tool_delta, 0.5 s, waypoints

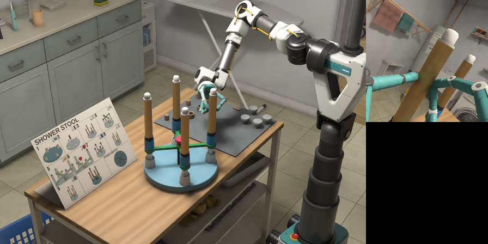R 115 1096 1816, 5 -1 -100, -100 0 -5, 21, tips 0 -23 197, 6 13 196, -1 13 194. Base. Camera 1383, 0 54 84, 100 0 0

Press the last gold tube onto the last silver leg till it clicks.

R502500500500498499523t500543483i464473476m530472478 B500500500
